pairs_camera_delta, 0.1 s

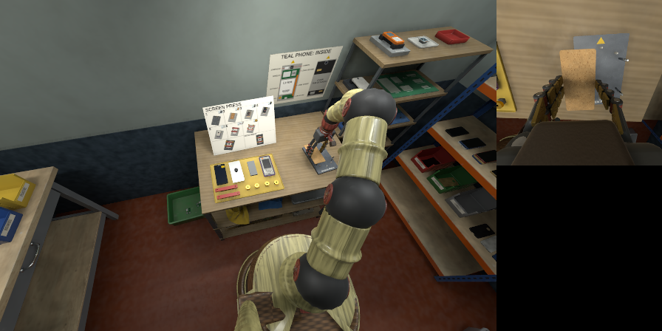R 394 -82 1081, 0 54 84, 95 -26 16, 69. Base. Camera 966, 0 -53 -85

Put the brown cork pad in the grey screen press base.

position x=+48 y=-5 z=+8 rotation rx=+0.4 ry=+0.1 rz=-0.7 grip=-5 | base forward=+0 left=+0 turn_left=+0.0
